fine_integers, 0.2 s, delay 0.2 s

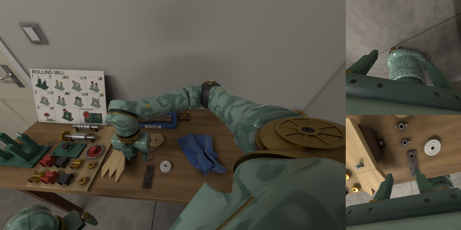R 399 -154 936, 0 0 -100, -77 -64 0, 48. L 391 128 779, 0 0 -100, 0 -100 0, 110. Base. Head -46 42. Camera 127 -60 1374, 52 -53 -67, -72 -70 0
39944,-15359,93575,-28438,13326,-45,4830,39079,12841,77931,31414,1,-26,11000,0,0,0,-8009,7307

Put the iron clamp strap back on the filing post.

36248,-15788,86417,-28471,13345,52,4830,39066,12822,77938,31419,0,-13,11000,4,2,0,-8004,7308
